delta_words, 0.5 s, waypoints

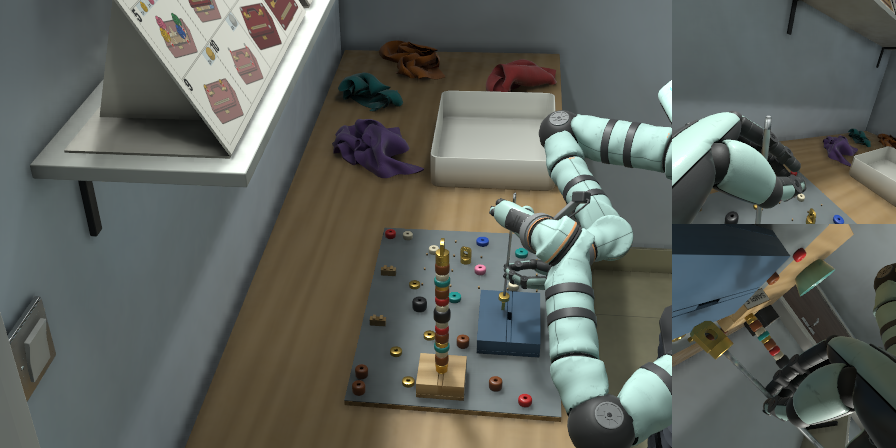R 254 1034 1441, -99 -5 16, -16 11 -98, 1, tips 13 33 105, 20 46 105, 6 46 105. L 258 918 1454, 22 47 85, 91 21 -35, 4, tips 13 -31 104, 18 -48 105, 3 -48 105. Base. Camera 1176, -3 54 84, 100 5 0

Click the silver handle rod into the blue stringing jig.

R right 6 down 6 near 16 tipaway 2 ccw 4 tipright 3 close 1t501508497i500498499m500497499 L down 8 near 24 tipleft 1 open 1t500502500i500499500m500499500 B500500500
